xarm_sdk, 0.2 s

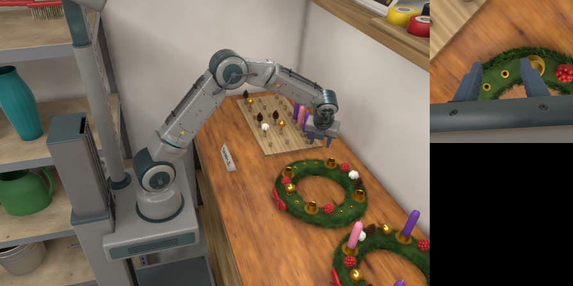R 677 82 129, 22 26 -94, 77 -63 0, 48. Base. Camera 84 -814 909, 16 78 -61, 97 -22 -2
arm.set_servo_cartesian([677.1, 82.3, 128.6, 180.0, -20.0, 50.8])
arm.set_gripper_position(369)
base.move(0.0, 0.0, 0.0)

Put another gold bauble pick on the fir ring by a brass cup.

arm.set_servo_cartesian([661.5, 136.1, 124.5, 180.0, -20.0, 45.3])
